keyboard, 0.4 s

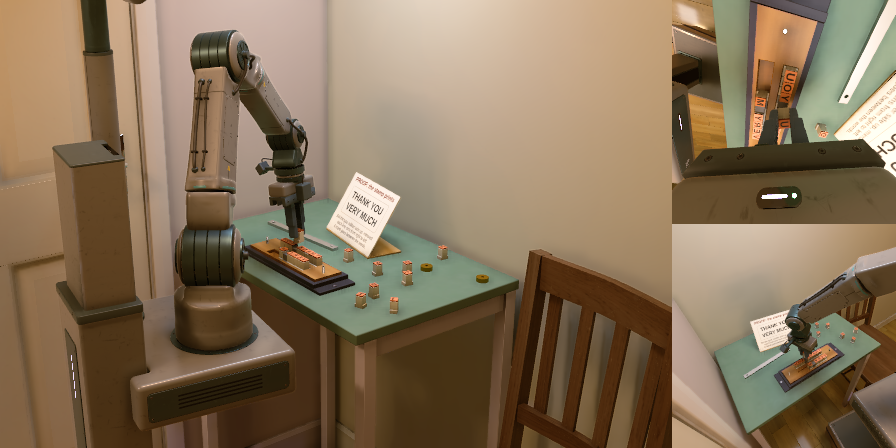R -92 764 2055, 11 99 -10, 58 2 81, 15. Base. Camera 843, 0 34 94, 100 0 0

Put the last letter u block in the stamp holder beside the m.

> a39 f1 s3 i1 e16 x3
